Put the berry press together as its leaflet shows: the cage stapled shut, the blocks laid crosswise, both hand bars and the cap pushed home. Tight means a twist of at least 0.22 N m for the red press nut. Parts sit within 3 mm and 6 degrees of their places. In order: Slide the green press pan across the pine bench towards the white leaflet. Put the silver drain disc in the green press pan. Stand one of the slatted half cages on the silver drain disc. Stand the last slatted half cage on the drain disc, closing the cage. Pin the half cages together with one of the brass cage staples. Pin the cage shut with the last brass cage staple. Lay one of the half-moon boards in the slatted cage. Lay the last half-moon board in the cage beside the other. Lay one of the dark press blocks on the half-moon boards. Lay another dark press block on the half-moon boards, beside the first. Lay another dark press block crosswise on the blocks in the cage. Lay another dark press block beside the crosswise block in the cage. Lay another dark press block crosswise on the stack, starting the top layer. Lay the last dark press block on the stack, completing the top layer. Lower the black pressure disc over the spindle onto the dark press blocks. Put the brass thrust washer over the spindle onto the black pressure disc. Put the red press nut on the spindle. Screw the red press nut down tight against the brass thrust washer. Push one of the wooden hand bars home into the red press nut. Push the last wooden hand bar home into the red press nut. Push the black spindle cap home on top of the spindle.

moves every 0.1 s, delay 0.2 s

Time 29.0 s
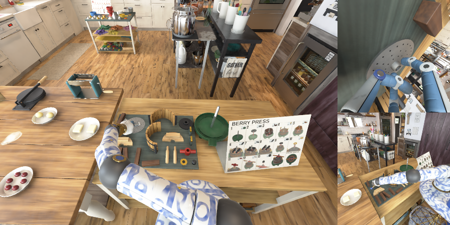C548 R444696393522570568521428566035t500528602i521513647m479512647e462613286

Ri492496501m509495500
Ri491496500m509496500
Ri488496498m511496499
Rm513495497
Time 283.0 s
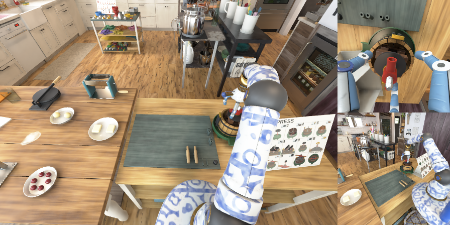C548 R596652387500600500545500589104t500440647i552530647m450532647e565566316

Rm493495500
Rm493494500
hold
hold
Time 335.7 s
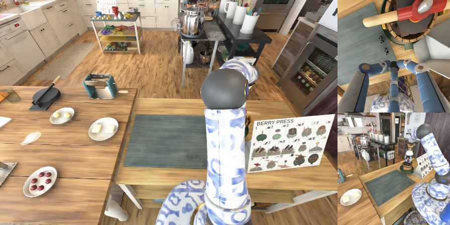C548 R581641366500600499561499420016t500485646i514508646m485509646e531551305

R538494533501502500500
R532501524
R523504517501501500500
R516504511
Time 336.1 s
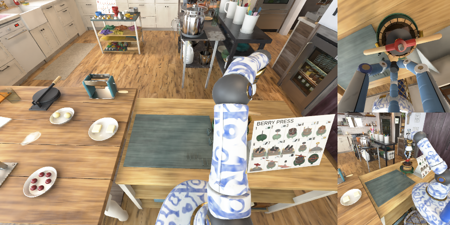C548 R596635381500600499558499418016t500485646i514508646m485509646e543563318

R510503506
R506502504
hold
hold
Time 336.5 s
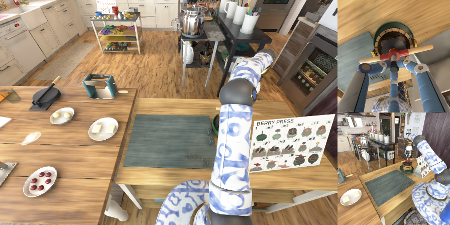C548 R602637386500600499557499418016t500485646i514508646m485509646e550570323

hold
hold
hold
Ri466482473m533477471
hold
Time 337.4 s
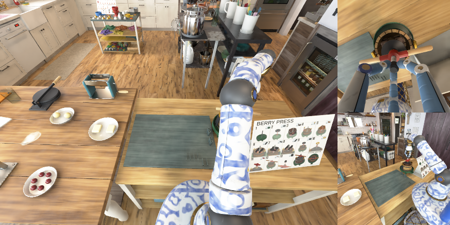C548 R603637386500600500557500418016t500485646i513509646m484508646e551570323

R500509500
R500504500
Ri468481474m534479471
hold
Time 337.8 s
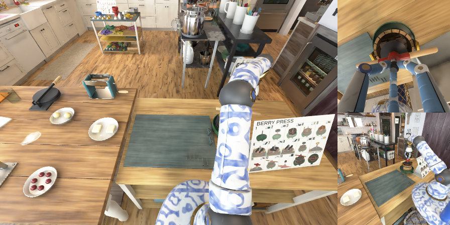C548 R603642386499600499557500418016t500485646i513509645m484508646e551572324

hold
R500504500
R500508500
R500508500
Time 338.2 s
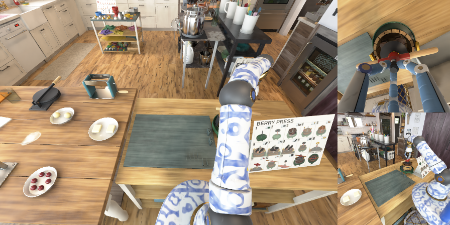C548 R603642386499600499557500418016t500485646i513509646m484508646e551572324

R500508499
Ri469481475m535480471
hold
R500503499
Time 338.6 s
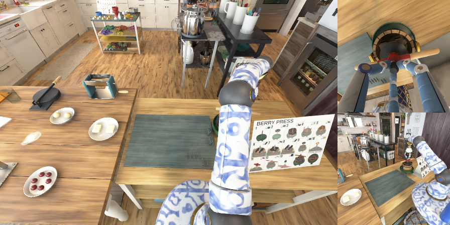C548 R603644386499600500557500418015t500485646i512508645m484508646e551572324

R500500499
R500498500
R500497500
R500496499
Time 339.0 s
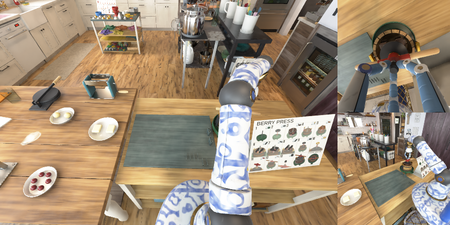C548 R603643386499600500556500417016t500485646i512508645m484508646e551572324

hold
hold
R500497499t500515492i483489489m520488488
Rt500499500i500499500m500499500e497502502
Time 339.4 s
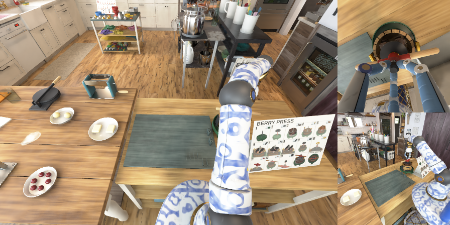C548 R603643386499600500556500417016t500485646i513508646m485509646e551572324

R500498500i501500500m499500500
Rt500499500m499500500
Rt500499499i500500499m499500499
Rt500498499i501501499m499500499
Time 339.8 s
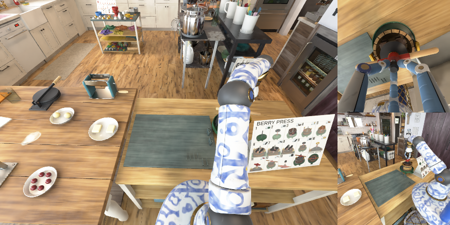C548 R603643386499600500556500417021t500482647i515510647m482510647e550572325

Rt500491500i508504500m493504500
Rt500486501i515508500m487507500
Rt500484501i516508501m486508500
Rm491505500
hold
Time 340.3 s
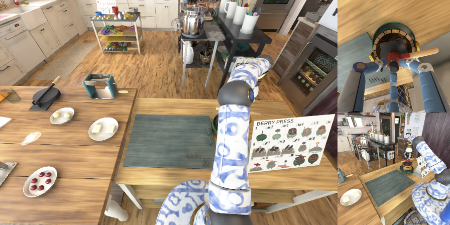C548 R603643386499600499557500418037t500473646i522513646m476514647e551572325

hold
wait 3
R500500499
R500501499
R500501500
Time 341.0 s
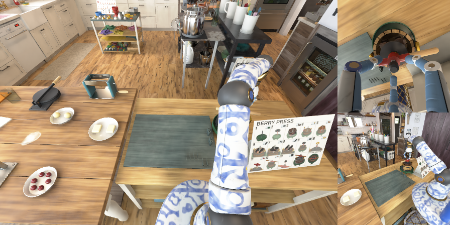C548 R603643386499600499557500418059t500463647i532519647m468519647e551572325

hold
hold
hold
hold
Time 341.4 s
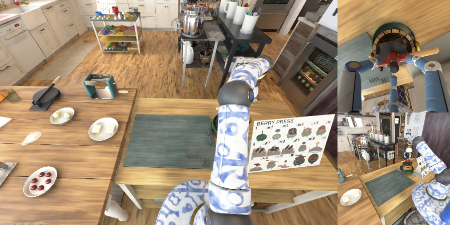C548 R603643386499600499557500418059t500463647i533519647m468519647e550572325

R500497500
R500492500
R500484499
R498476499
R489472498500497500500
R474472496500492500500
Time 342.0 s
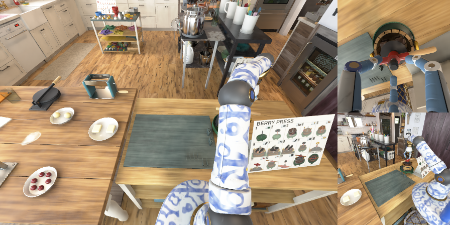C548 R603639386499600499557500418059t500463647i533519647m468519647e551571324

R461480494500489500500
R452493492500488500500
R449501492500487500500
R448503492500487500500
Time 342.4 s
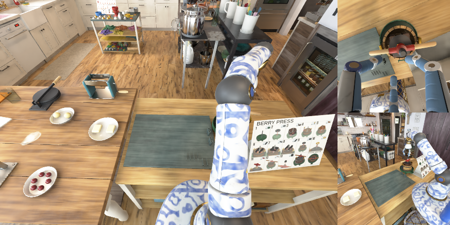C548 R592629384500600500565500424059t500463647i533519647m467519647e544564319

R448503492499487500500
R449503492499487500500
R449503492499488500500
R448503492500488500500
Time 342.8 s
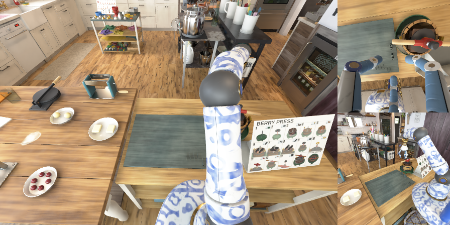C548 R569630381500600500579500438059t500463647i533519647m467519647e531555310

R448503492500487501500
R448503492499487501500
R449503493499487500500e481497487
R448503492500487500500
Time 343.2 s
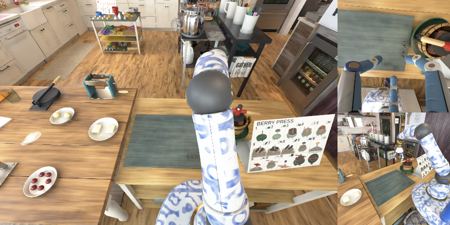C548 R546631378500600501589500455059t500463647i533519647m467519647e522550302

R448503492500488500500
R449503492500488500500
R454503493500489501500
R463502494500491501500
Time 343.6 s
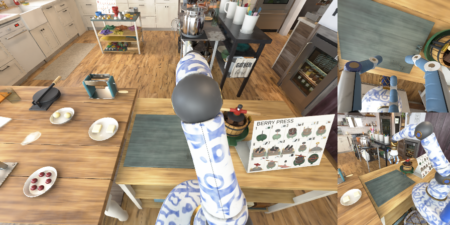C548 R523633374501600500596499473059t500463647i533519647m467519647e514549296

R474501496500493501500
R483501497500495500500
R490501498
R495500499500499501500
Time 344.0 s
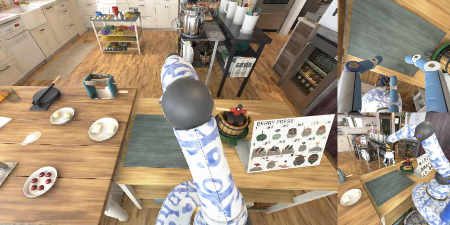C548 R506634372500600501599500487059t500463647i533519647m467519647e510549293

R498500500
hold
hold
hold
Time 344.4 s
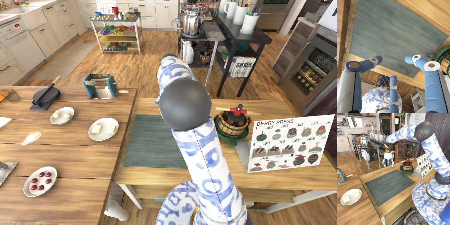C548 R503634371500600501599500490059t500463647i533519647m467519647e509549293

hold
hold
hold
hold
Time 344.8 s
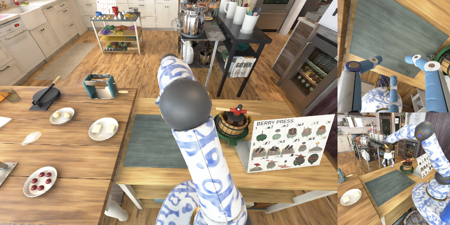C548 R503634371500600501599500490059t500463647i533519647m467519647e509549293

hold
hold
hold
hold
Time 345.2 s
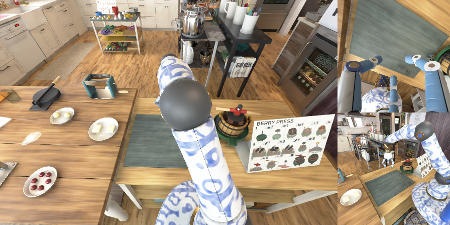C548 R503634371500600501599500490059t500463647i533519647m467519647e509549293

done
